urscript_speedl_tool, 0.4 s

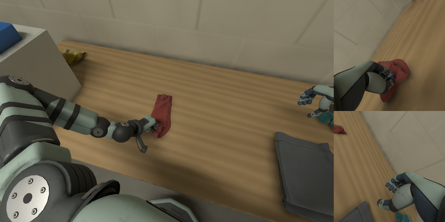R 439 399 295, 0 100 -1, 0 1 100, 36, tips 13 15 104, 18 63 106, 3 63 105, -11 64 102. L -65 632 346, 12 98 15, -59 19 -78, 0, tips 12 -40 101, 19 -46 104, 2 -46 103, -11 -44 102. Base. Head 26 54. Camera 652, 0 81 58, 100 0 0

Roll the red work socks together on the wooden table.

speedl(in_tool([0.001, 0.001, 0.000, 0.00, 0.00, 0.00]), a=5) # right
rq_move(142) # right
set_thumb([0.000, 0.000, 0.000]) # right
set_index([0.000, 0.000, 0.000]) # right
set_middle([0.000, 0.000, 0.000]) # right
set_ring([0.000, 0.000, 0.000]) # right
speedl(in_tool([0.002, -0.013, -0.025, -0.19, 0.01, 0.02]), a=5) # left
rq_move(255) # left
set_thumb([0.000, 0.000, 0.000]) # left
set_index([0.000, 0.000, 0.000]) # left
set_middle([0.002, -0.002, 0.002]) # left
set_ring([0.000, 0.000, 0.000]) # left
set_base([0.000, 0.000, 0.000])
set_head([0.00, 0.00])
